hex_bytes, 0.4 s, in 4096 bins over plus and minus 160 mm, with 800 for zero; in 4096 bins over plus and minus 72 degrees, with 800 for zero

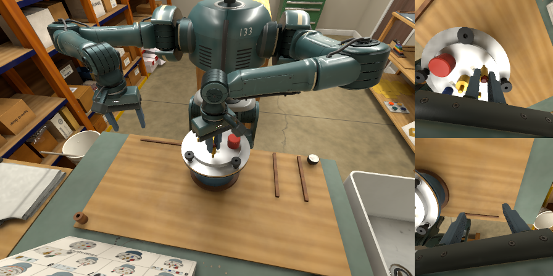R -245 410 432, 0 100 -1, -99 0 -17, 70. L 14 450 376, 0 100 0, -87 0 -50, 15. Base. Camera 676, -1 74 68, 100 1 0

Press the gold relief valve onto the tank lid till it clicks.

8008008008008008005C77F77FB91B8027FC7F0ECA800800800
